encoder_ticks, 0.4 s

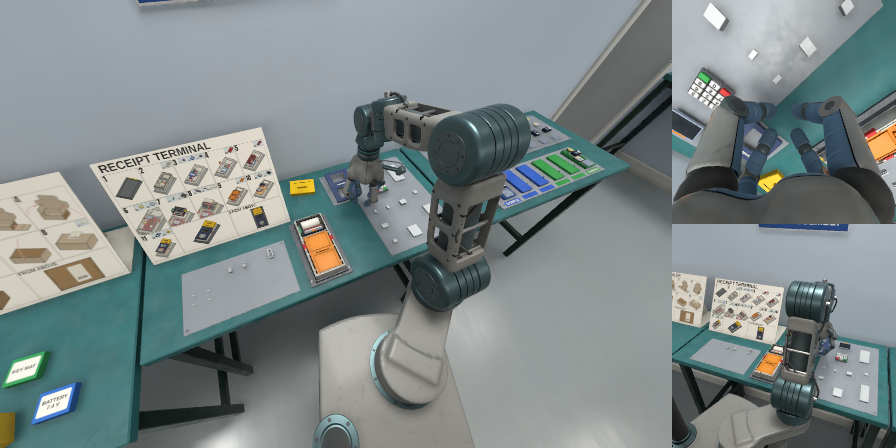R joints 31 -51 12 106 -1 64 -89, 532 38 72, -3 0 -100, -34 94 1, 35, tips 0 -27 157, 27 0 158, 0 27 158, -27 0 158. Torso joints 477. Base. Camera 14 159 636, 59 -4 -81, -6 -100 0
2399,1469,2181,3252,2039,2776,1035,35,0,-27,157,27,0,158,0,27,158,-27,0,158,477,0,0,2048

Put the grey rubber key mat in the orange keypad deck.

2409,1575,2299,3088,2053,2809,899,37,0,-28,157,27,0,158,0,27,158,-28,0,158,477,0,0,2048
